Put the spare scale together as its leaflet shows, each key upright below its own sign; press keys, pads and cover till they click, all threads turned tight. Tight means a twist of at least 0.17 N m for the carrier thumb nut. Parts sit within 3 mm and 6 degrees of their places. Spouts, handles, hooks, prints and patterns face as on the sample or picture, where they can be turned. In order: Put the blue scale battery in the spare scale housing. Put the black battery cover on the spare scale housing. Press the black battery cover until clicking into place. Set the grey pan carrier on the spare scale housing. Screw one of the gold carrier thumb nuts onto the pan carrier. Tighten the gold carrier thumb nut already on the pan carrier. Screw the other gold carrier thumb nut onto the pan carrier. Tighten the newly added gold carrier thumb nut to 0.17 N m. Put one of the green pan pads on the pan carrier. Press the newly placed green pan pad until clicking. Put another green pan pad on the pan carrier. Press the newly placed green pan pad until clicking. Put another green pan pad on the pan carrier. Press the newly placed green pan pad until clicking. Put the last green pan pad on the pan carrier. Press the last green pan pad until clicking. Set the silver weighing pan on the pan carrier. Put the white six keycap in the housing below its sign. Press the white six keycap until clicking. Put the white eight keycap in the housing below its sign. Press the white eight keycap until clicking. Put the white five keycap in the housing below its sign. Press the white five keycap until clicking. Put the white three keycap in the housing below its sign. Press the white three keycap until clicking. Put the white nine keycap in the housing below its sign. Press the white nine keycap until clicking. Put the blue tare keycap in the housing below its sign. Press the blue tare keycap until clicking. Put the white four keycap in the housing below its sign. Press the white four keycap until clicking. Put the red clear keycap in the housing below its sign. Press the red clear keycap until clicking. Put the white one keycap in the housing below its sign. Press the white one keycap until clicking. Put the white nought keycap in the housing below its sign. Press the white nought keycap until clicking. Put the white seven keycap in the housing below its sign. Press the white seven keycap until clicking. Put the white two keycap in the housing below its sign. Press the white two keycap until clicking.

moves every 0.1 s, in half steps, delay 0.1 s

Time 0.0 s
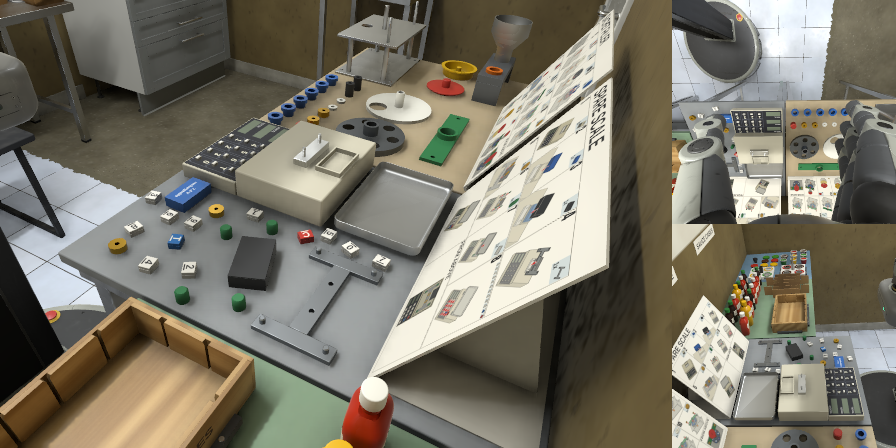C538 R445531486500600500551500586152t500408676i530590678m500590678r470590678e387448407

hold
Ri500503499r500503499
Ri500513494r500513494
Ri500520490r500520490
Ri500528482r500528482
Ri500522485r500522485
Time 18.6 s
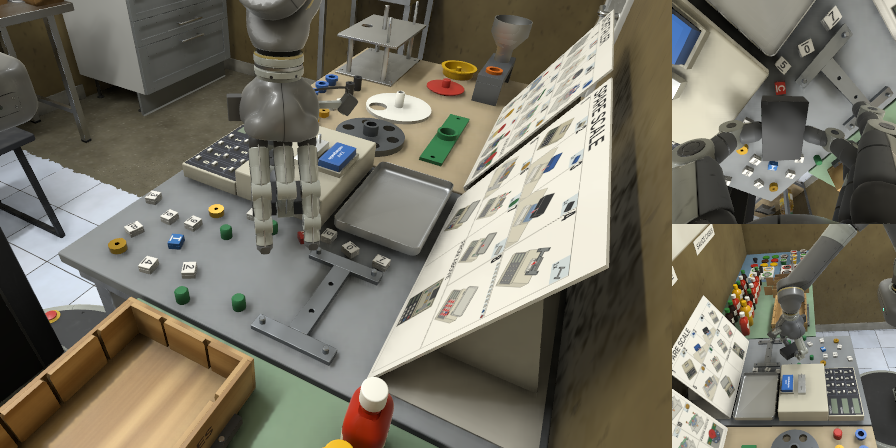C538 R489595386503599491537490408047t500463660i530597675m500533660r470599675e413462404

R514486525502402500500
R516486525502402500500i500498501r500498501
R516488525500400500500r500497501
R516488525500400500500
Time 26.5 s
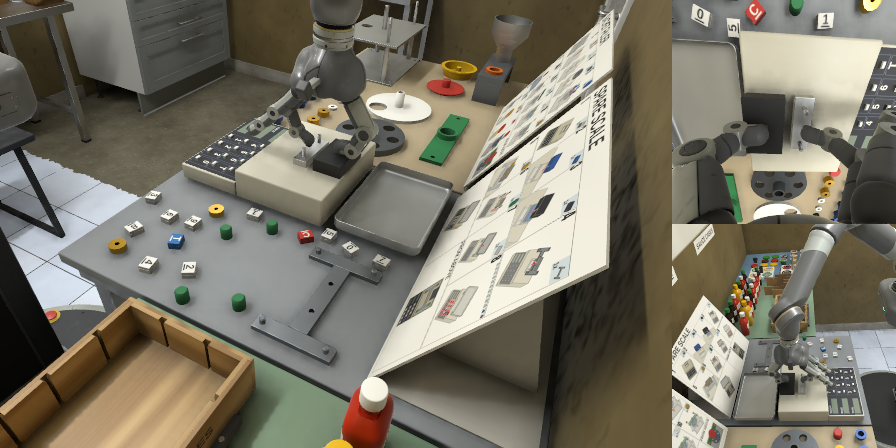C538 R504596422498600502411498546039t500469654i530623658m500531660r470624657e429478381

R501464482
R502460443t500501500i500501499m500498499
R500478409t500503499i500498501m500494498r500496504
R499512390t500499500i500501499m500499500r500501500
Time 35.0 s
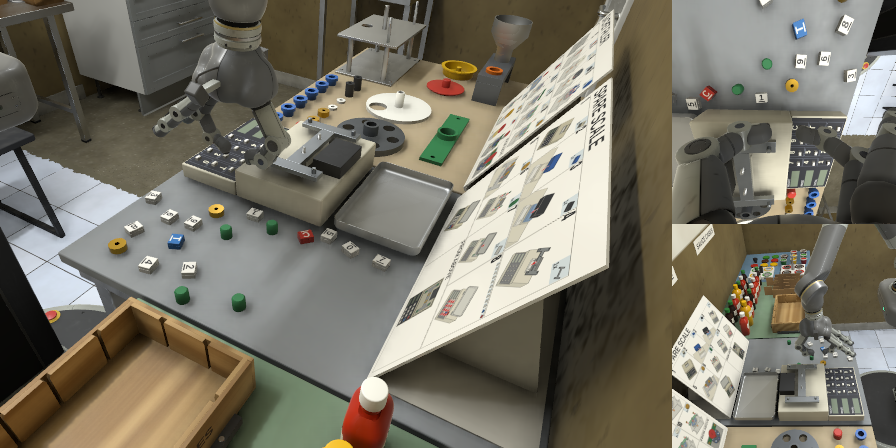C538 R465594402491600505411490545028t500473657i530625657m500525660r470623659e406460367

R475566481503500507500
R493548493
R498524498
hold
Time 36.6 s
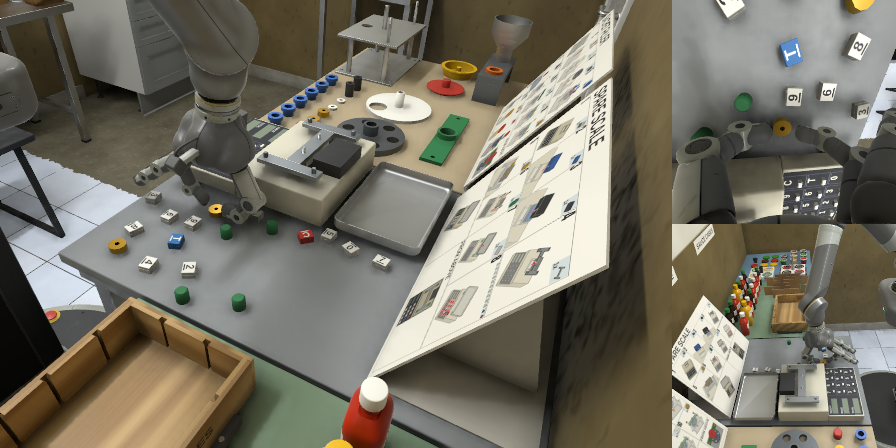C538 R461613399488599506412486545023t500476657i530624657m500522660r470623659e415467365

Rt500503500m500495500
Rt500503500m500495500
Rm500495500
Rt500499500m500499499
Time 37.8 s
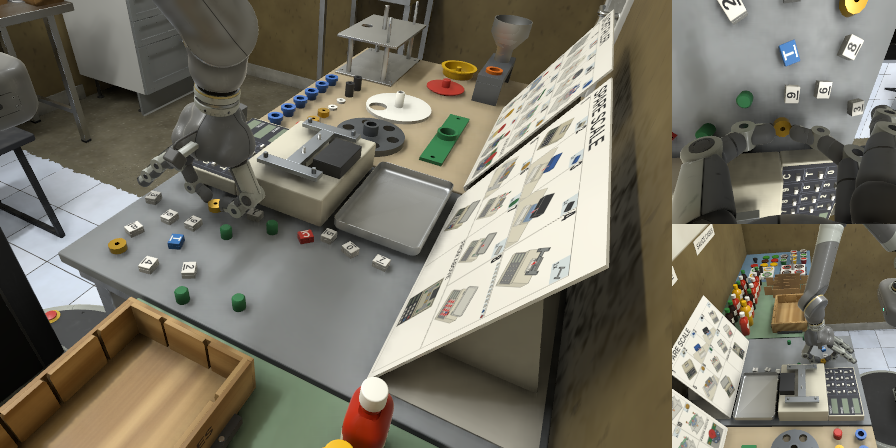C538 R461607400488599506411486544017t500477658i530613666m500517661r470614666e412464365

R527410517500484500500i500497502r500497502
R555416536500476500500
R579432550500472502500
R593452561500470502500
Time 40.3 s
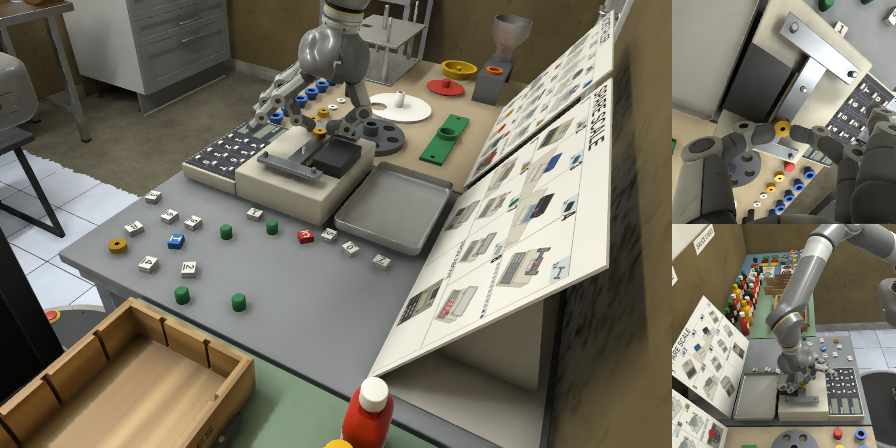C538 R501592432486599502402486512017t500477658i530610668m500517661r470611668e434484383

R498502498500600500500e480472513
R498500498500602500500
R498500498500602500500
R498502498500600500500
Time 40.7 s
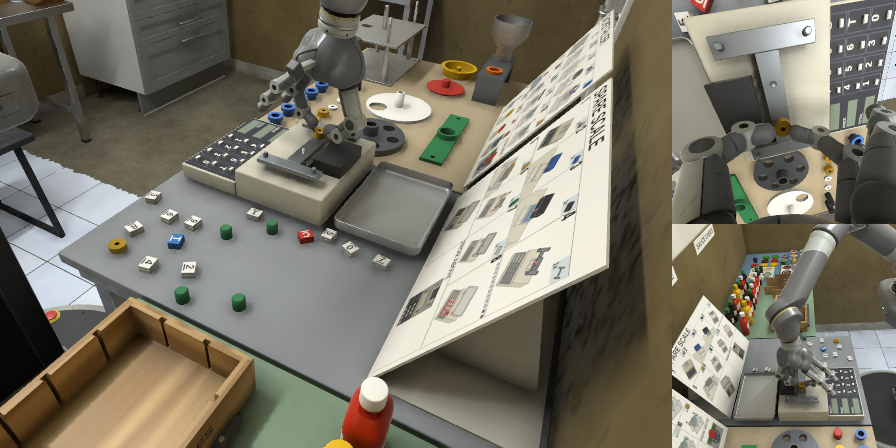C538 R501592432491599511438486577017t500477658i530610668m500517661r470611668e429478385

R498500498500598500500
R498500498500598500500
R498500498500598500500
R498500500500596500500
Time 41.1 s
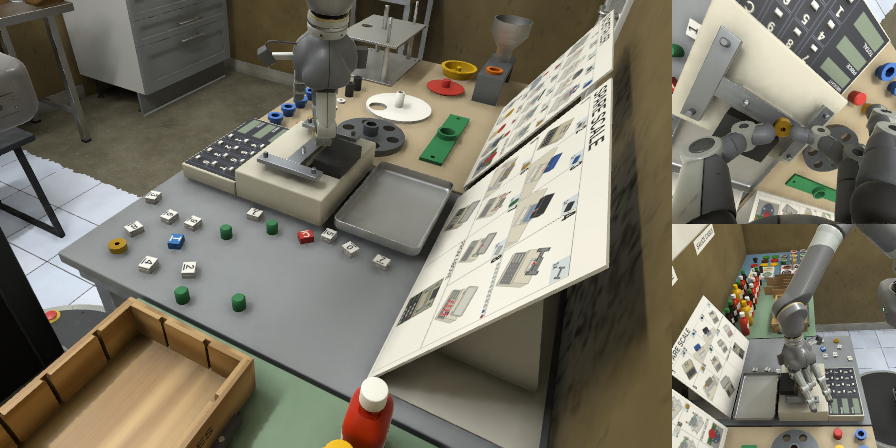C538 R502592432501599514507486599017t500477658i530610668m500518661r470611668e424471389

R498500500500594500500
R498500500500592500500e476476547
R498500500500592500500
R498500500500592500500t500502500m500495497
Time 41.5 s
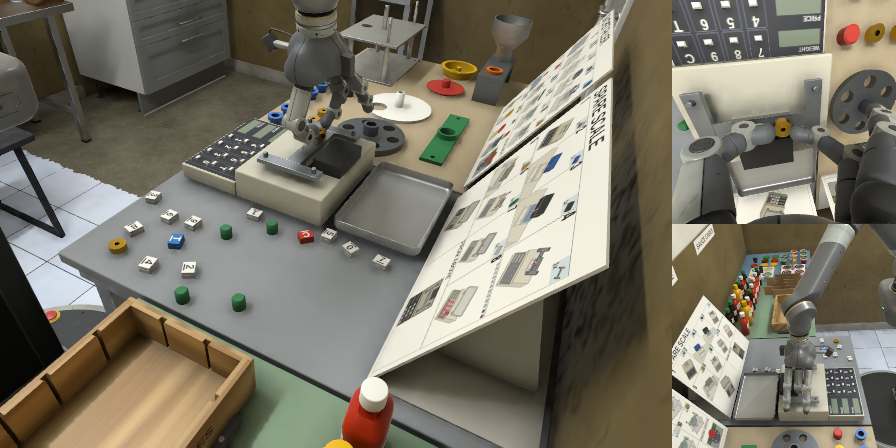C538 R502592432510599510570486570017t500478658i530610668m500518661r470611668e419467399

R498500500500592500500
R498500500498592500500
R498500500498594500500
R498500500500596500500
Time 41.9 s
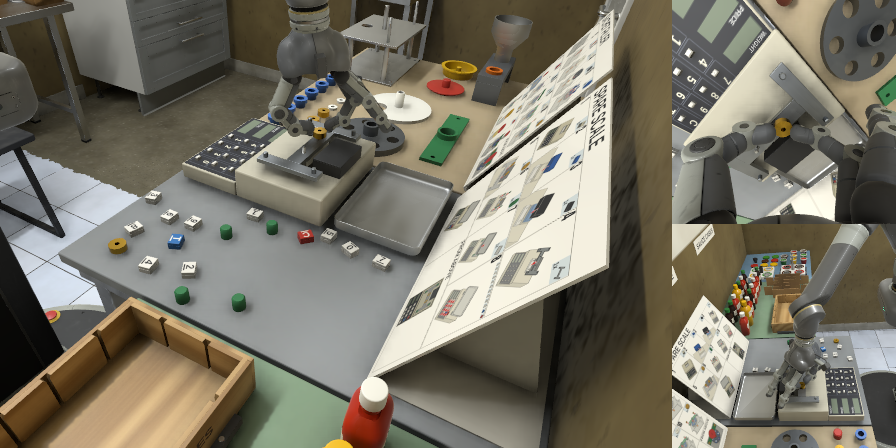C538 R502592432514599501599486506017t500478658i530610668m500518661r470611668e415466410

R500500500500596500500
R500500500498598500500
R500500500498602500500
R500500500500606500500
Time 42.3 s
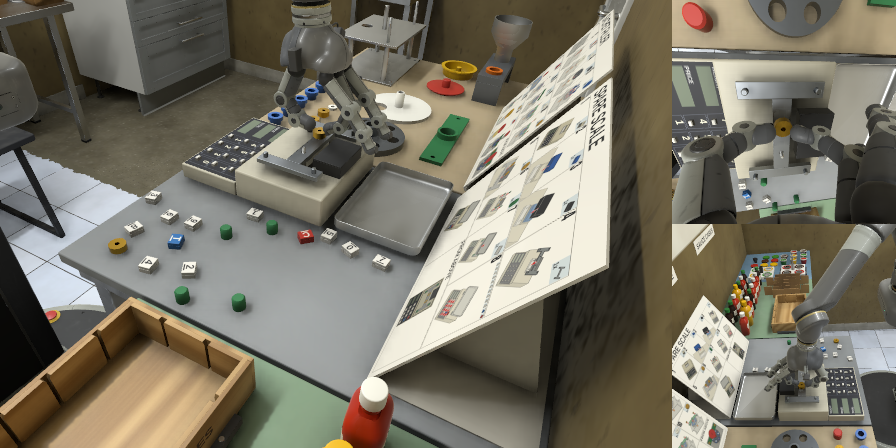C538 R502592432510599491575487436017t500478658i530610668m500518661r470611668e414469423

R500500500500612498500
R500500500498614500500
R500500500498614500500
R500502500500616500500
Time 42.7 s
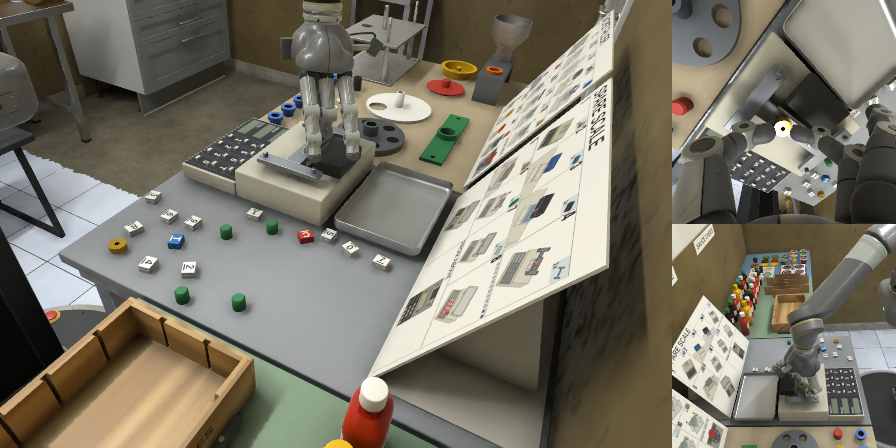C538 R501592431500599486499486401017t500477658i530610668m500518661r470611668e415476433

R500500500500616500500
R500500498500616500500e513540531
R500502498498614500500
R500500498498614500500
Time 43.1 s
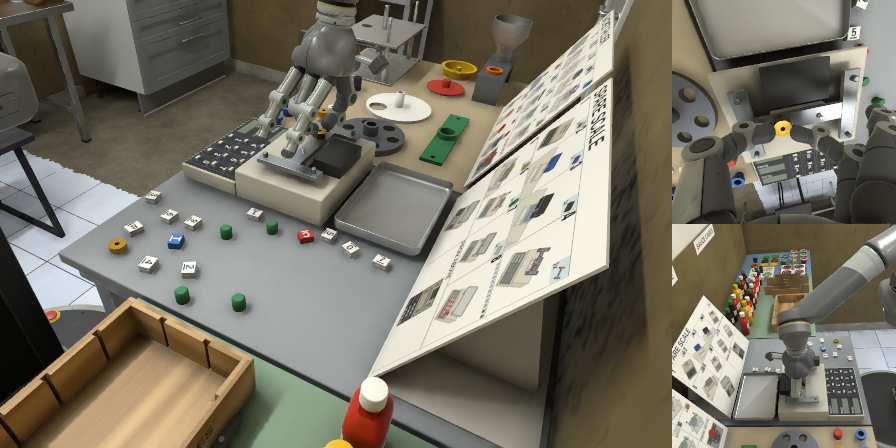C538 R501592432489599491422486439017t500477658i530610668m500518661r470611668e418484439

R500500498500616500500
R500502498500614500500t500501500m500498499
R500502498500614500500t500500499m500500501
R500500498500588500500t500498500m500502500
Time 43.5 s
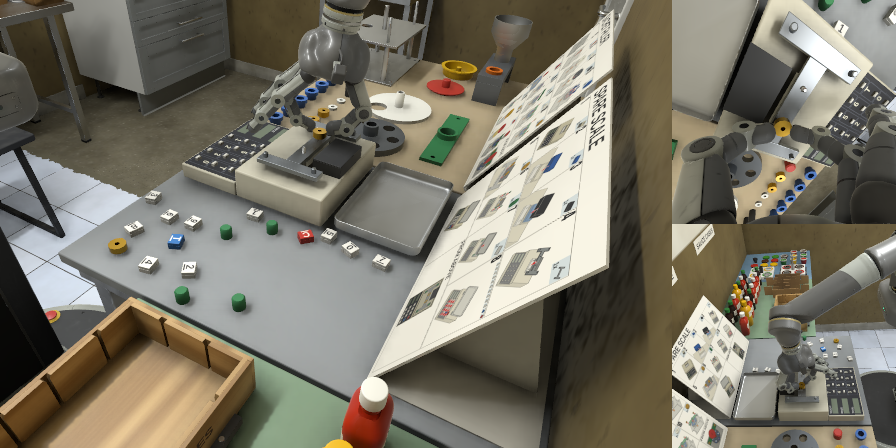C538 R501592432487599503403486522017t500477658i530610668m500518661r470611668e419489443

R498500498500542500500t500497500m500503500
Rt500497500m500503499
Rt500499500i500506496m500503500r500506496
Ri500510493m500502500r500510493
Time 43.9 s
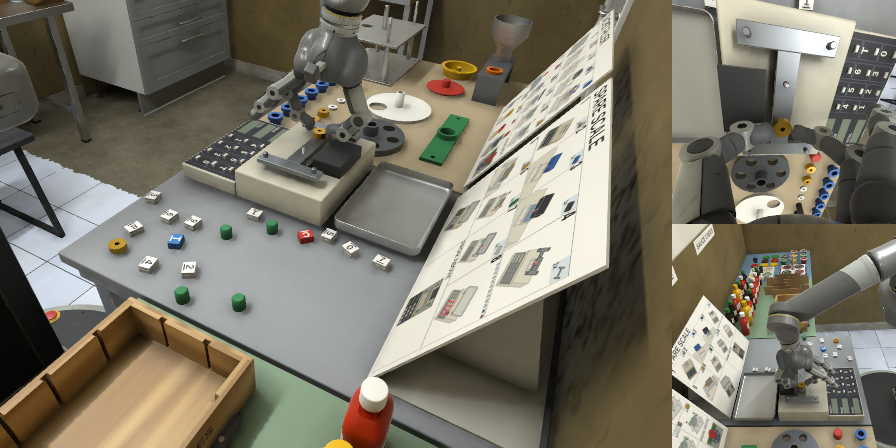C538 R501592432487599505409486540023t500475658i530611667m500521661r470612667e418490444

R500500498500474500500i500511491m500501500r500511492
R500500500500428500500i500508493r500508493
R500500500500396500500i500505495
R500500500500386500500i500504497r500502498
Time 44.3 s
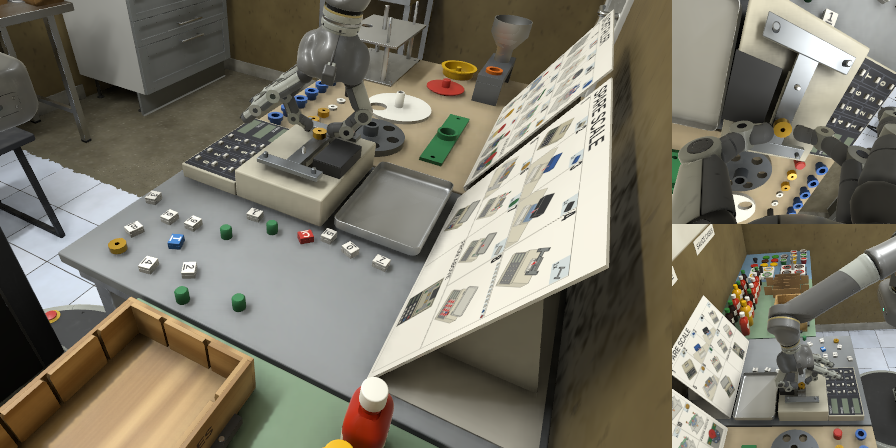C538 R501593431486599499401486494023t500475658i530622659m500522661r470621661e419488441

R500500500500386500500r500503497
R500498500500388498500r500503497
R500498500500388498500r500503497
R498498500500388500500r500503497
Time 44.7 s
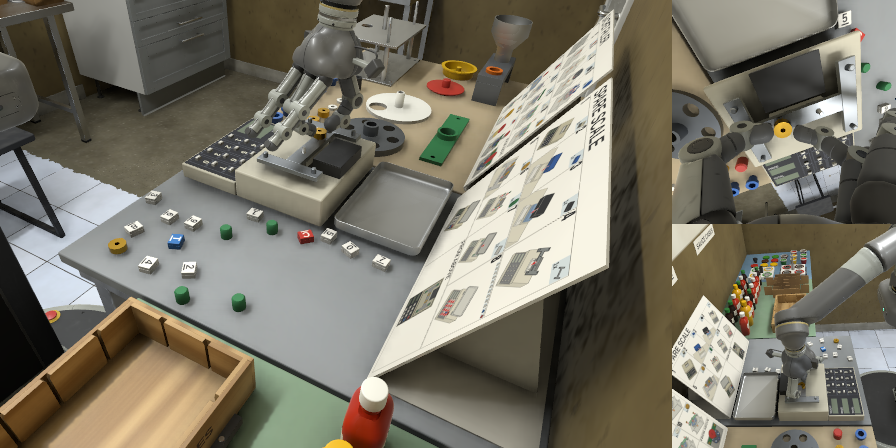C538 R501593431493599489442487420023t500475658i530625657m500522661r470618662e417482437

R498500500502388500500r500503497
R498500500502388500500
R498498500500388500500r500503497
R500498500500388500500
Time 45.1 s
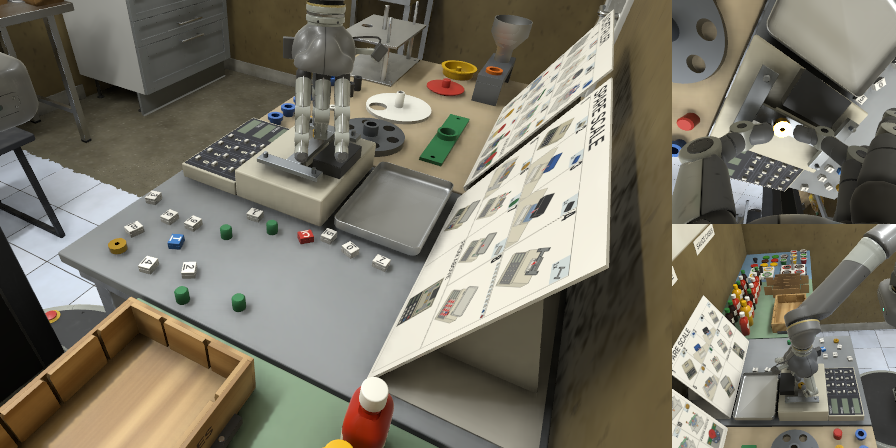C538 R501593431503599488524487404023t500475658i530625657m500522661r470616664e415474430

R500500500502390500500r500505496
R498500498502392500500
R498498498502394500500
R500498500500396500500r500505496
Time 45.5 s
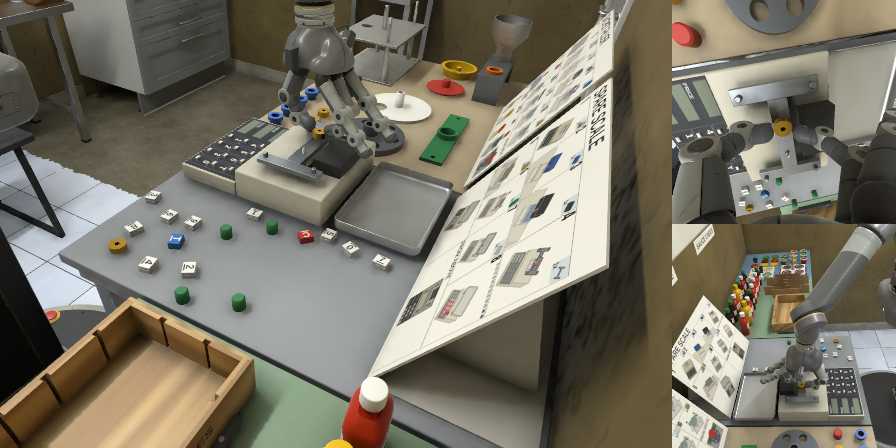C538 R502592431511599495588488454023t500475658i530625657m500522661r470620661e414468419

R500500500500398500500r500505496
R500500500502400502500
R500500498502402502500
R500500498500402500500r500502498
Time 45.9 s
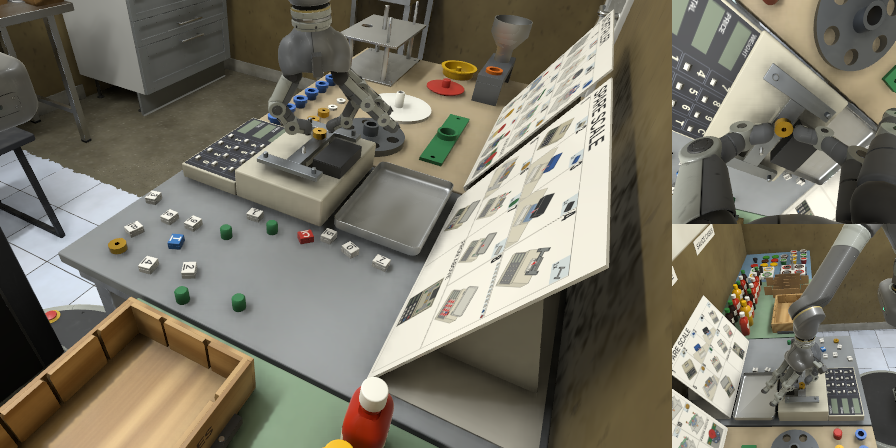C538 R502592432511599503595489530023t500475658i530625657m500522661r470623659e417466407

R500500500500402500500
R500500500500402502500
R500500498500404502500e521514461
R500500498500404502500
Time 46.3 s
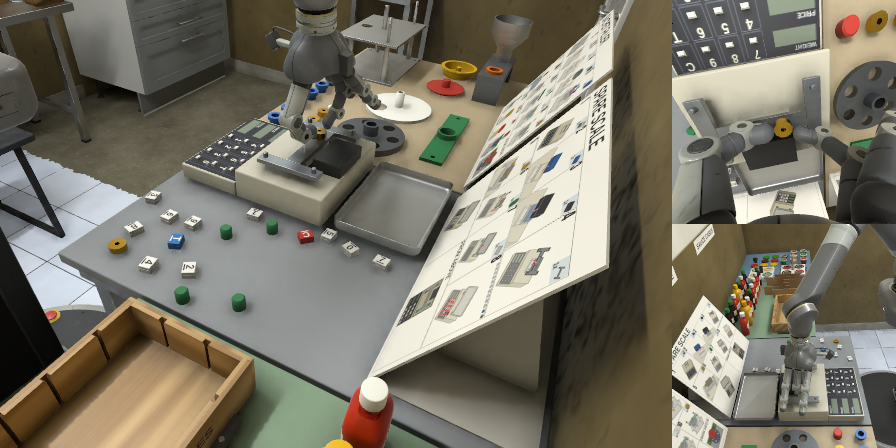C538 R502592432505599509549489587023t500475658i530625657m500522661r470623659e421468397

R500498500500402500500
R500500500500402500500
R500500498500402500500
R500500500500402502500
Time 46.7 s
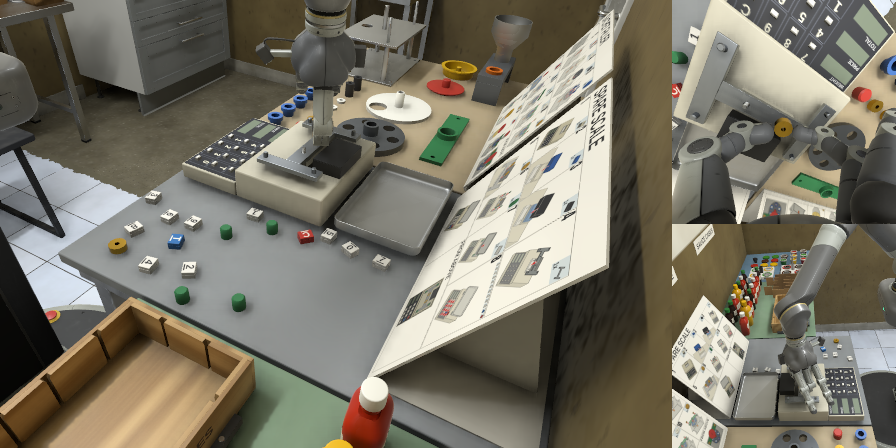C538 R501592432498599510476490596023t500475658i530625657m500522661r470623659e426473389

R500500500500400502500
R502500500500398500500
R500500500500398500500t500505500m500494500r500502498
R500500500500398500500
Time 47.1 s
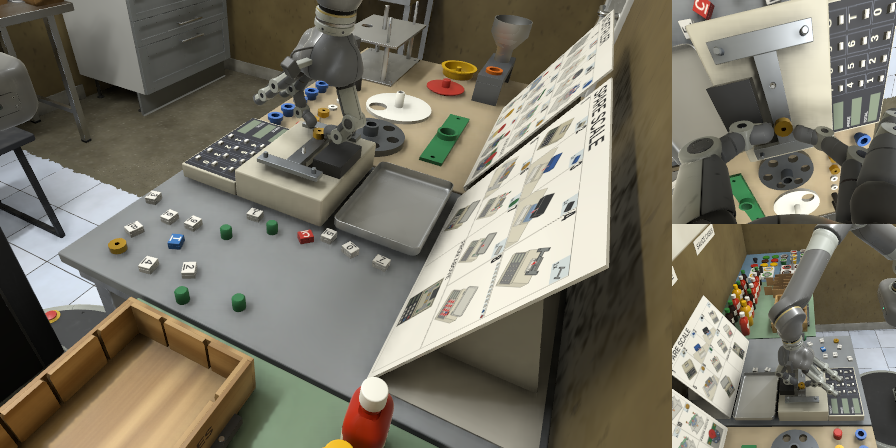C538 R501592432491599505415490552022t500476658i530625657m500521661r470623659e430478386

R500500500500414498500t500505500
R500500502500454498500t500501500m500499499
Rt500500498i500499501m500496497r500501499
Ri500496503r500499501
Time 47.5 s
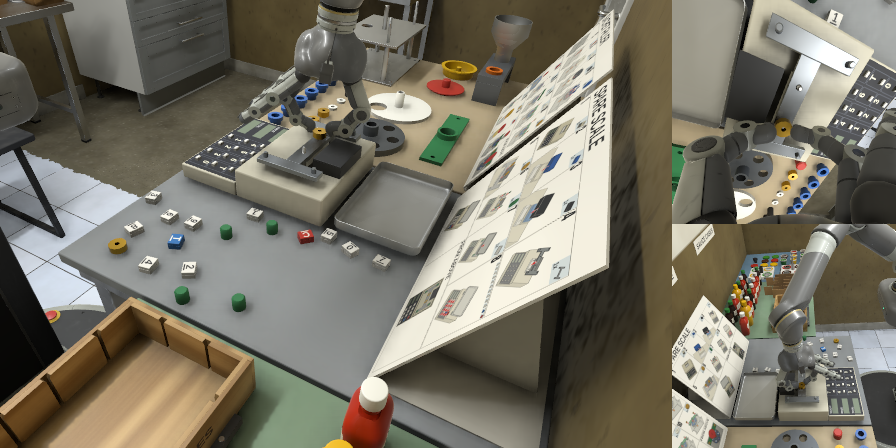C538 R501592432491600502401491514017t500478659i530625657m500518661r470622660e431480385

R500500500t500502499i500494505m500495498r500497502
R500500500500518500500t500502499r500497503
R500500500500558500500i500493505r500497502
R500500500500590500500i500493505r500495504
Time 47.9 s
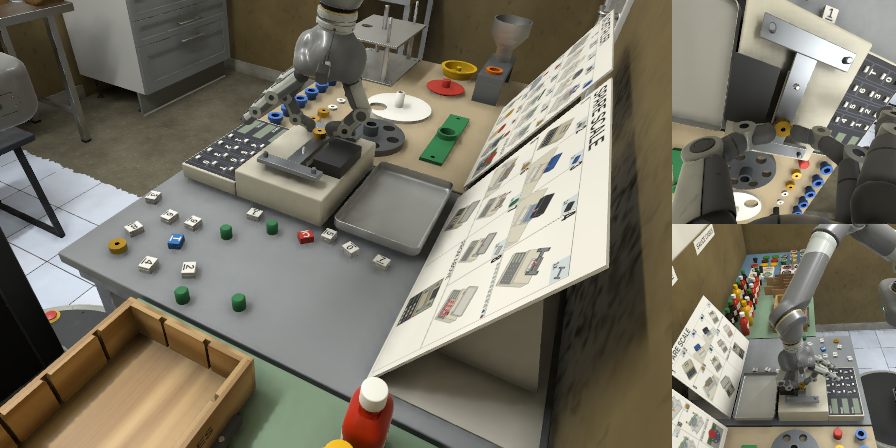C538 R501592432491600503406491534017t500478658i530618662m500518661r470618662e431479385

R500500500500600500500i500494505e485480516
R500500500500602500500i500495503r500495503
R500500500500600500500
R500500500500598500500i500499500m500496498
